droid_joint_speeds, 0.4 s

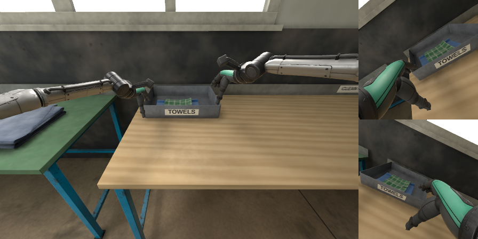R joints 130 34 -124 71 93 -27 48, 758 -158 225, 30 30 -91, 95 -1 31, 96, tips 15 -12 123, 21 106 124, 4 106 125, -12 107 122, -27 101 104. L joints 113 30 -109 62 77 -36 47, 781 161 146, 25 -15 -96, -97 0 -26, 96, tips 15 12 123, 22 -106 124, 4 -106 125, -13 -107 121, -28 -104 102. Torso joints 180. Base. Head 0 20. Camera 186 0 445, 85 0 -53, 0 -100 0

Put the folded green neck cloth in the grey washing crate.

[-0.01, -0.02, 0.01, -0.03, 0.01, 0.00, -0.02, 0.00, 0.000, 0.000, 0.000, 0.000, 0.000, 0.000, 0.000, 0.000, 0.000, 0.000, 0.000, 0.000, 0.000, 0.000, 0.000, -0.01, -0.01, 0.01, -0.03, 0.02, 0.01, -0.03, 0.00, 0.000, 0.000, 0.000, 0.000, 0.000, 0.000, 0.000, 0.000, 0.000, 0.000, 0.000, 0.000, 0.000, 0.000, 0.000, 0.000, -0.205, -0.001, -0.003, 0.00, 0.00]
